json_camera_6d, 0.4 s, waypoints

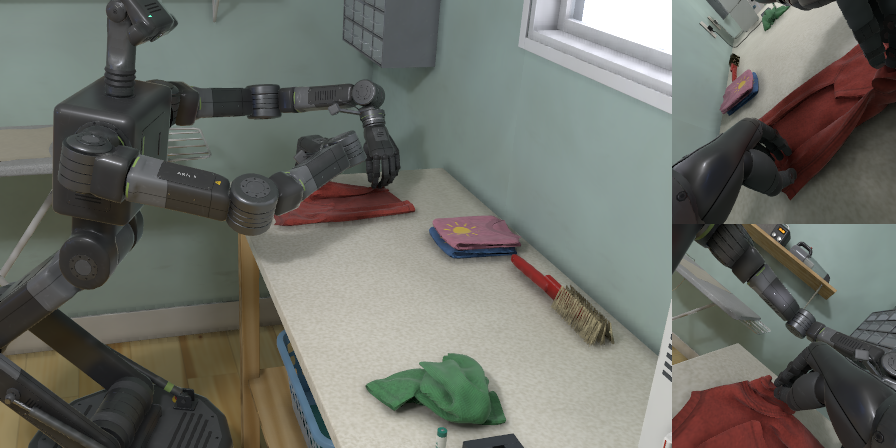R -85 -132 2004, -29 58 76, -39 -80 46, 0, tips 14 38 125, 20 51 126, 4 50 126, -13 47 122, -28 49 109. L 97 -112 2101, -5 89 45, -36 -44 83, 20, tips 15 -29 124, 21 -64 126, 4 -65 126, -13 -65 122, -28 -64 109. Base. Camera 1638, 3 -91 -40
{"right": {"position": [-0.085, -0.132, 2.004], "rotation": [-0.875, 0.167, -0.455, -0.390, -0.799, 0.457], "gripper": 0.000, "thumb": [0.014, 0.038, 0.125], "index": [0.020, 0.051, 0.126], "middle": [0.004, 0.050, 0.126], "ring": [-0.013, 0.047, 0.122], "little": [-0.028, 0.049, 0.109]}, "left": {"position": [0.097, -0.112, 2.101], "rotation": [-0.933, 0.116, -0.340, -0.356, -0.438, 0.826], "gripper": 0.020, "thumb": [0.015, -0.029, 0.124], "index": [0.021, -0.064, 0.126], "middle": [0.004, -0.065, 0.126], "ring": [-0.013, -0.065, 0.122], "little": [-0.028, -0.064, 0.109]}, "base": [0.000, 0.000, 0.000]}

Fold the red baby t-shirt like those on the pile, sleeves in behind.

{"right": {"position": [-0.085, -0.132, 2.004], "rotation": [-0.875, 0.167, -0.455, -0.390, -0.799, 0.457], "gripper": 0.000, "thumb": [0.017, 0.059, 0.118], "index": [0.020, 0.039, 0.121], "middle": [0.004, 0.045, 0.123], "ring": [-0.013, 0.047, 0.122], "little": [-0.028, 0.049, 0.109]}, "left": {"position": [0.096, -0.120, 2.100], "rotation": [-0.933, 0.117, -0.341, -0.358, -0.413, 0.837], "gripper": 0.027, "thumb": [0.015, -0.024, 0.124], "index": [0.021, -0.069, 0.125], "middle": [0.004, -0.069, 0.125], "ring": [-0.013, -0.070, 0.122], "little": [-0.027, -0.072, 0.110]}, "base": [0.000, 0.000, 0.000]}
